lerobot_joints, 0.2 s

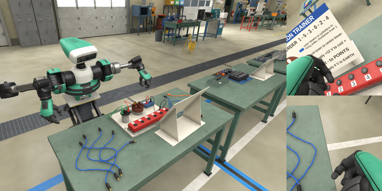R joints 134 79 -102 111 -86 92 -102, 462 -317 270, -14 43 -89, 73 -57 -39, 25, tips 15 16 125, 15 70 125, 7 44 74, -10 40 66, -22 39 59. L joints 119 83 -82 121 80 -86 46, 465 327 291, 0 -1 -100, -99 -14 0, 10, tips 18 -29 107, 17 -65 108, 6 -43 74, -10 -41 66, -21 -39 60. Torso joints 213. Base. Camera 1425 -497 917, -67 57 -48, 63 77 4
{"right_j1.pos": 133.9, "right_j2.pos": 78.8, "right_j3.pos": -101.8, "right_j4.pos": 111.3, "right_j5.pos": -85.9, "right_j6.pos": 92.0, "right_j7.pos": -102.1, "right_grip.pos": 27, "right_thumb_x.pos": 15.1, "right_thumb_y.pos": 16.2, "right_thumb_z.pos": 124.6, "right_index_x.pos": 15.5, "right_index_y.pos": 69.6, "right_index_z.pos": 125.4, "right_middle_x.pos": 6.6, "right_middle_y.pos": 43.7, "right_middle_z.pos": 74.5, "right_ring_x.pos": -10.0, "right_ring_y.pos": 40.1, "right_ring_z.pos": 65.9, "right_little_x.pos": -21.6, "right_little_y.pos": 38.8, "right_little_z.pos": 59.4, "left_j1.pos": 118.9, "left_j2.pos": 83.1, "left_j3.pos": -81.8, "left_j4.pos": 121.2, "left_j5.pos": 80.0, "left_j6.pos": -86.3, "left_j7.pos": 45.7, "left_grip.pos": 11, "left_thumb_x.pos": 17.7, "left_thumb_y.pos": -28.9, "left_thumb_z.pos": 106.7, "left_index_x.pos": 17.4, "left_index_y.pos": -65.1, "left_index_z.pos": 107.9, "left_middle_x.pos": 6.5, "left_middle_y.pos": -43.5, "left_middle_z.pos": 74.0, "left_ring_x.pos": -9.9, "left_ring_y.pos": -40.6, "left_ring_z.pos": 66.3, "left_little_x.pos": -21.4, "left_little_y.pos": -39.2, "left_little_z.pos": 59.7, "t1.pos": 212.9, "forward.pos": 0.0, "left.pos": 0.0, "turn_left.pos": 0.0}

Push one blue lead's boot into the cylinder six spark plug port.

{"right_j1.pos": 132.3, "right_j2.pos": 77.7, "right_j3.pos": -101.9, "right_j4.pos": 109.3, "right_j5.pos": -82.8, "right_j6.pos": 93.8, "right_j7.pos": -91.5, "right_grip.pos": 20, "right_thumb_x.pos": 15.2, "right_thumb_y.pos": 22.6, "right_thumb_z.pos": 124.6, "right_index_x.pos": 15.4, "right_index_y.pos": 68.7, "right_index_z.pos": 125.4, "right_middle_x.pos": 6.6, "right_middle_y.pos": 43.8, "right_middle_z.pos": 74.6, "right_ring_x.pos": -10.0, "right_ring_y.pos": 40.0, "right_ring_z.pos": 65.5, "right_little_x.pos": -21.4, "right_little_y.pos": 38.8, "right_little_z.pos": 59.4, "left_j1.pos": 118.9, "left_j2.pos": 83.1, "left_j3.pos": -81.8, "left_j4.pos": 121.3, "left_j5.pos": 80.0, "left_j6.pos": -86.3, "left_j7.pos": 45.7, "left_grip.pos": 11, "left_thumb_x.pos": 17.7, "left_thumb_y.pos": -28.9, "left_thumb_z.pos": 106.7, "left_index_x.pos": 17.4, "left_index_y.pos": -64.8, "left_index_z.pos": 107.8, "left_middle_x.pos": 5.7, "left_middle_y.pos": -43.6, "left_middle_z.pos": 74.4, "left_ring_x.pos": -9.9, "left_ring_y.pos": -40.6, "left_ring_z.pos": 66.5, "left_little_x.pos": -21.2, "left_little_y.pos": -39.2, "left_little_z.pos": 59.7, "t1.pos": 212.9, "forward.pos": 0.0, "left.pos": -0.1, "turn_left.pos": 0.0}
